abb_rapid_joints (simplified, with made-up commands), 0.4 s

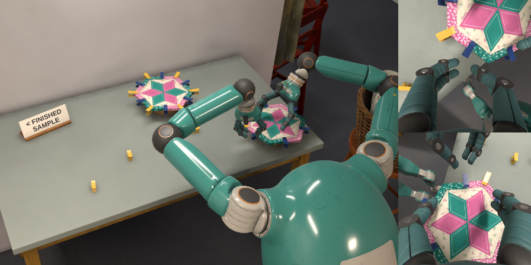R joints 116 80 -71 102 131 -71 30, 500 -128 921, -11 59 -80, 97 25 5, 103, tips 0 -61 146, 12 59 147, -12 59 146. L joints 120 48 -61 106 95 -86 136, 473 -28 906, 8 -28 -96, -66 -74 16, 21, tips 0 20 146, 12 -18 147, -12 -18 147. Torso joints 324. Base. Camera -693 833 2182, 65 -36 -67, -45 -89 5
T_ROB_R: MoveAbsJ [115.5,80.2,-70.8,102.1,130.5,-71.4,30.1], v10, fine, tool0;
T_ROB_R: g_MoveTo 102.6;
T_ROB_R: Set_thumb [0.0,-60.7,145.6];
T_ROB_R: Set_index [11.5,59.3,146.8];
T_ROB_R: Set_middle [-11.5,58.7,146.5];
T_ROB_L: MoveAbsJ [119.6,48.0,-61.0,106.5,95.5,-86.1,135.8], v10, fine, tool0;
T_ROB_L: g_MoveTo 21.0;
T_ROB_L: Set_thumb [0.0,19.9,145.6];
T_ROB_L: Set_index [11.5,-18.1,146.7];
T_ROB_L: Set_middle [-11.5,-18.3,146.6];
Set_torso [323.6];
Set_base [0.0,0.0,0.0];

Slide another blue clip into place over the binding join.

T_ROB_R: MoveAbsJ [113.3,79.9,-71.7,104.6,129.5,-66.5,28.7], v80, fine, tool0;
T_ROB_R: g_MoveTo 102.4;
T_ROB_R: Set_thumb [0.0,-59.9,145.6];
T_ROB_R: Set_index [11.5,59.6,146.7];
T_ROB_R: Set_middle [-11.5,58.8,146.5];
T_ROB_L: MoveAbsJ [116.7,47.9,-62.6,108.1,92.3,-83.7,136.5], v80, fine, tool0;
T_ROB_L: g_MoveTo 21.1;
T_ROB_L: Set_thumb [0.0,20.1,145.9];
T_ROB_L: Set_index [11.5,-18.4,146.8];
T_ROB_L: Set_middle [-11.5,-18.7,146.7];
Set_torso [322.7];
Set_base [0.1,0.0,0.0];
